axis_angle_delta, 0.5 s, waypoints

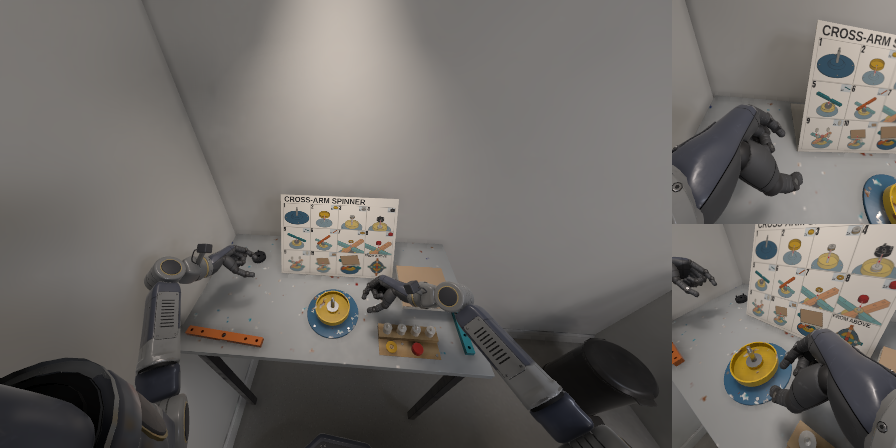R 475 -22 108, -28 61 -74, 91 42 0, 15, tips 15 26 124, 16 68 125, 7 43 74, -10 40 66, -21 39 60. L 532 360 132, 23 -67 -70, -95 -33 0, 37, tips 15 -11 124, 15 -84 125, 6 -43 74, -10 -40 65, -21 -39 59. Base. Camera 117 14 710, 75 12 -65, 16 -99 0

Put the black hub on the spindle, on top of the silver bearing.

right position: -1.3 -9.9 3.5; rotation: 0.91 0.41 0.01 11.9; gripper: 1.6; thumb: 0.0 -0.1 0.0; index: 0.0 0.1 0.0; middle: 0.0 0.0 0.0; ring: 0.0 0.0 0.0; little: 0.1 0.0 0.0
left position: 11.0 8.1 -6.0; rotation: 0.48 0.24 0.85 18.0; gripper: 3.9; thumb: 0.0 0.2 0.0; index: 0.0 -0.1 0.0; middle: 0.0 0.0 0.0; little: 0.1 0.0 0.1
base: 0.0 0.0 0.0
